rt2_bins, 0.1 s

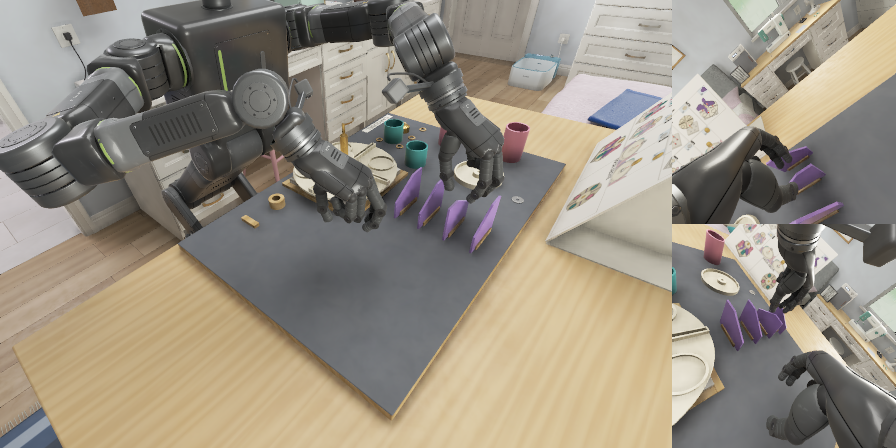R 553 -164 969, 0 0 -100, 91 42 0, 50, tips 15 14 124, 24 79 125, 6 80 125, -10 40 66, -21 39 59. L 671 -10 988, 0 0 -100, -100 0 0, 26, tips 15 -26 125, 24 -67 126, 6 -67 125, -10 -40 66, -21 -39 59. Base. Camera 839 -500 1341, -51 55 -66, 76 65 -5

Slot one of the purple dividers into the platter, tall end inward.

0 128 128 128 128 128 128 120 128 128 128 128 128 128 128 128 128 128 128 128 128 128 128 128 128 126 128 128 128 202 128 123 128 128 133 128 128 132 128 128 128 128 128 128 128 128 128 128
